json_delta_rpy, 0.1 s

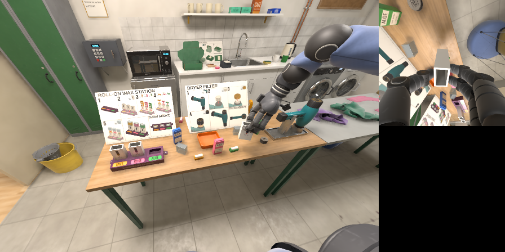R 566 -372 179, 13 28 -95, -93 37 -1, 27, tips 0 -26 176, 15 23 178, -15 23 178. Base. Head -8 39. Camera 139 -20 559, 77 -11 -63, -15 -99 -1

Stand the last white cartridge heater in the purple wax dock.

{"arm": {"position": {"x": 1.8, "y": 25.8, "z": 9.6}, "rotation": {"roll": -0.2, "pitch": 0.0, "yaw": 1.3}, "grip": 0.08}}
